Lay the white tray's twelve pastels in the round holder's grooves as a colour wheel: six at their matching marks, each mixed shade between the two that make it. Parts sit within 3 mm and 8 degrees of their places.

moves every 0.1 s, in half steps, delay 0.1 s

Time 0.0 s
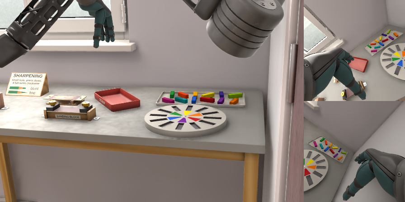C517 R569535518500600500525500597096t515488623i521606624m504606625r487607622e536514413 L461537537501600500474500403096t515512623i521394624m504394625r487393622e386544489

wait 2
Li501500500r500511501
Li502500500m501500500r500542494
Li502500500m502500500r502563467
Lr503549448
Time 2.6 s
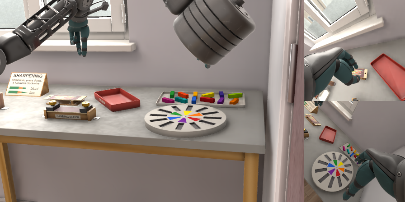C517 R533550515500600500497500600096t515488623i521606624m504606625r487607622e522515402 L436552584500600500534500406020t515471624i524436625m506435625r490460565e381543507

hold
L500500500m500499500
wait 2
B500500499
B501500495
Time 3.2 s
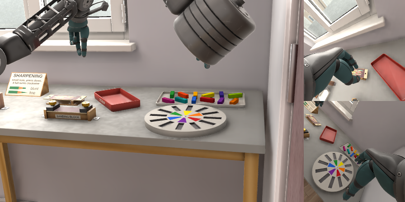C517 R532551515500600500496500600096t515488623i521606624m504606625r487607622e522515402 L436553585500600500535500406022t515471624i524435626m506435625r490460566e381543507

B503500486
B505500476
B507500466
B509500457
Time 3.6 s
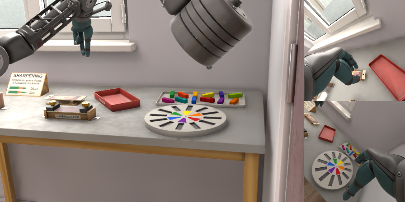C517 R534551513500600500499500600096t515488623i521606624m504606625r487607622e520515400 L439553585500600500533500406022t515471624i524435626m506434625r490460566e383543510

B511501448
B513502440
B515502434
B516503428
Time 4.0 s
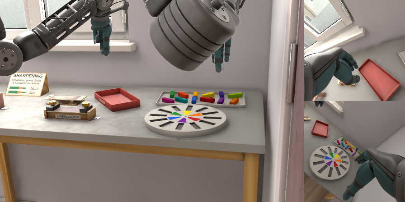C517 R541551500500600500514500599096t515488623i521606624m504606625r487607622e511515392 L458553586500600500518500402022t515471624i524435626m506434625r490460566e391543520

B517504423
B518505419
B518506417
B518508415
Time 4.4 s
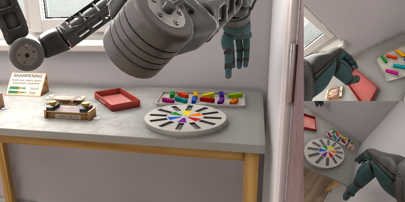C517 R547551482500600500536500593096t515488623i521606624m504606625r487607622e494515383 L485553584500600500496500400022t515471624i524435626m506434625r490460566e405543534

B518509415
B517510416
B516511419
B515511422
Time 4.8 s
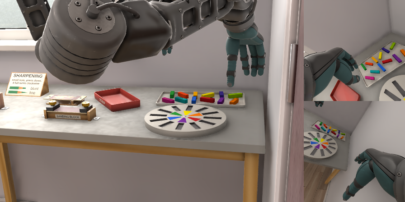C517 R547551462500600500557500582096t515488623i521606624m504606625r487607622e471515379 L512553576500600500472500404022t515471624i524435626m506434625r490460566e422543547

B513511426
B511510431
B509510438
B508509445
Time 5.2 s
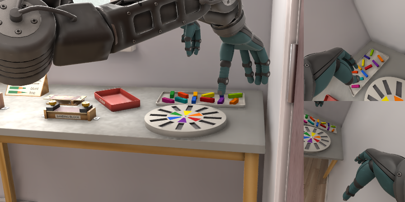C517 R542551447500600500572500569096t515488623i521606624m504606625r487607622e449515380 L530553566500600500454500411022t515471624i524435626m506434625r490460566e437543555

B506508453
B504506462
B503505472
B503503482
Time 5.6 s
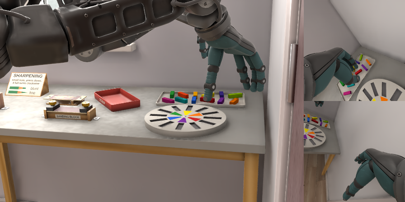C517 R535551435500600500582500557096t515488623i521606624m504606625r487607622e434515383 L542553554500600500440500420022t515471624i524435626m506434625r490460566e447543558

B501502491
hold
hold
hold
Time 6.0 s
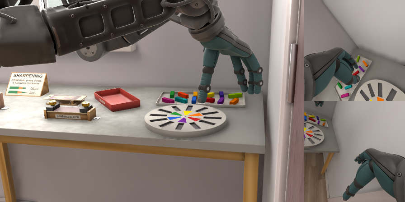C517 R533551432500600500584500554096t515488623i521606624m504606625r487607622e431515384 L544553551500600500437500422022t515471624i524435626m506434625r490460566e450543559

hold
hold
hold
hold
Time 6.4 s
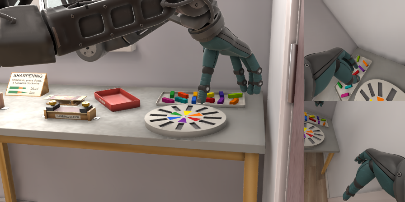C517 R533551432500600500584500554096t515488623i521606624m504606625r487607622e431515384 L544553551500600500437500422022t515471624i524435626m506434625r490460566e450543559

L501506506
L500516513500498500500
L500542533500496500500
L501566554500496500500e475504544
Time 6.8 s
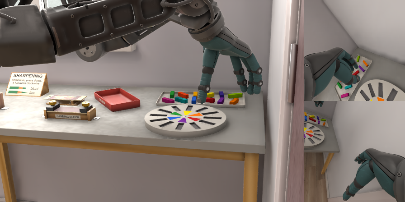C517 R533551432500600500584500554096t515488623i521606624m504606625r487607622e431515384 L544554552500600500438500422022t515471624i524435626m506434625r490460566e449543559

L500588574500494500500e478498590
L502600585500492500500e481490602
L502606591500490500500e478490574
L502604585498492499500e478494541
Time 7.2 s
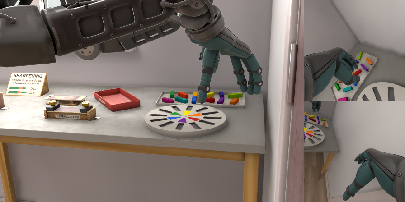C517 R533551433500600500584500554096t515488623i521606624m504606625r487607622e431515384 L545571566499600500441500419022t515471624i524435626m506434625r490460566e445543574

L502594575498492499500
L502580565501494498500
L501552544501496498500
L500528523
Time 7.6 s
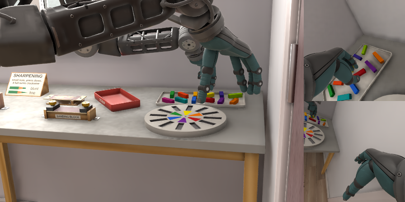C517 R533551432500600500584500554096t515488623i521606624m504606625r487607622e431515384 L545589581499600499445499416022t515471624i524435626m506434625r490460566e441542580

L499510507
L500502503
hold
hold
L501500498
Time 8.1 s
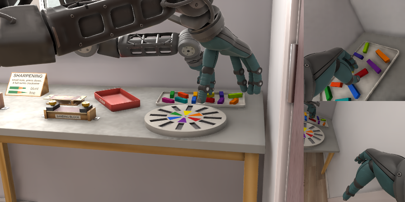C517 R533551432500600500584500554096t515488623i521606624m504606625r487607622e431515384 L545594585500600500446500416022t515471624i524435626m506434625r490460566e441542581

L504500495
L506502492
L507504495
L505508497
L501510498
